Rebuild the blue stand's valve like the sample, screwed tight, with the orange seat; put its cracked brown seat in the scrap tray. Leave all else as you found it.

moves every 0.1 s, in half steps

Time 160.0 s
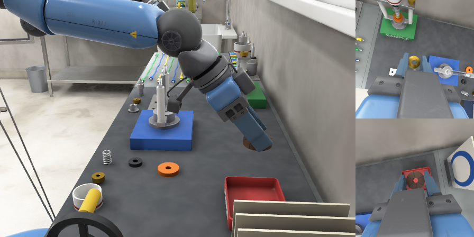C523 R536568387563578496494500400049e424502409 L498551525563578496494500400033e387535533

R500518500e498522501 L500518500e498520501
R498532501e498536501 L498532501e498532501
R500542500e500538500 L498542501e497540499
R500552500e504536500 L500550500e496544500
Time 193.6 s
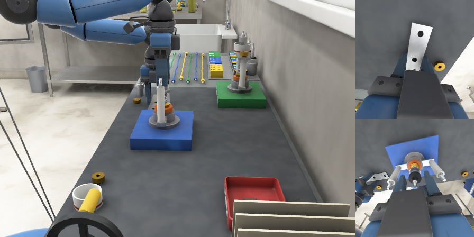C523 R489568474500600500494500400049e413514448 L479606535500600500400500506040e401529535

R499450498 L499450498
R493442492 L502424487
R488450484 L503408473
R479468464 L505406457
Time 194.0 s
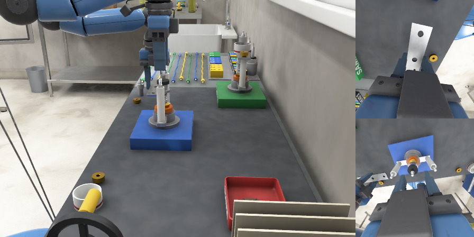C523 R487556472501600500494500400049e413514447 L480589531500600500400500506040e400530534

R468486442 L507410445
R458498425500500496500 L510414438
R452504412503500489500 L512414437
R449516410502500492500 L509418437
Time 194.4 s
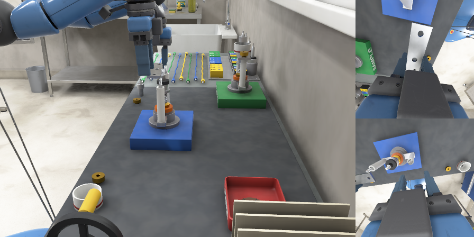C523 R478557454506600502494502400049e403524439 L482570518500600500400500506040e403528529

R448528412500500496500 L509422432
R452542419498500504500 L511434424499502498500
R453556425497500514500 L514448415498502497500
R459568431497500511500 L515466407
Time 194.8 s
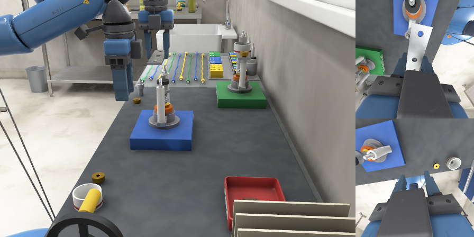C523 R467567437501600500494500400049e392531431 L484557500501600500400501507040e410523522

R462576436 L516480402499500503500
R463580438 L514490403
R464578440 L512496407
R465574442 L509498425
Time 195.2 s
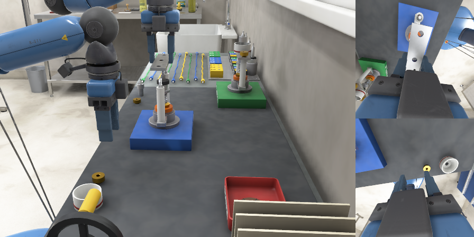C523 R460585423500600500494500400049e381535427 L488556479500600500400500507040e416516511

R466572446 L505498450
R472558456 L504498475
R482540469
R491522485
